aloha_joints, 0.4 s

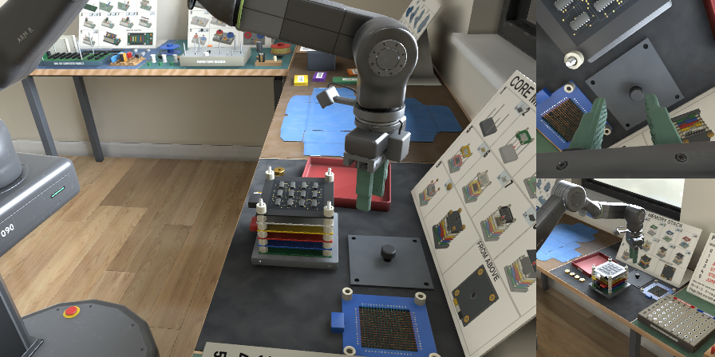R joints -11 67 38 0 74 31, 774 71 873, 0 0 -100, 35 94 1, 39. Torso joints 453. Base. Camera 789 -516 1241, -26 83 -50, 96 27 -4
[-0.189, 1.177, 0.669, 0.004, 1.289, 0.550, 0.35, 0.453, 0.000, 0.000, 0.000]

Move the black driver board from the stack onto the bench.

[-0.205, 0.913, 1.133, 0.006, 1.097, 0.276, 0.35, 0.453, 0.000, 0.000, 0.000]
